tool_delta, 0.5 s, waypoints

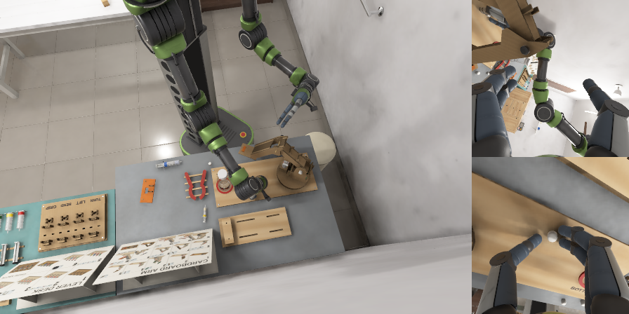R 84 1267 321, 0 100 0, -77 0 -64, 26, tips 0 -22 146, 12 21 147, -12 21 147. L 190 964 545, -58 14 -80, 13 -96 -26, 106, tips 0 62 146, 12 -61 147, -12 -61 147. Base. Camera 2096, -1 93 37, 100 1 0

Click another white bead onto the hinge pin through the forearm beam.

R500500500500500500481t500510500i500490500m500490500 L500500500500500500501t500500500i500500500m500500500 B500500500
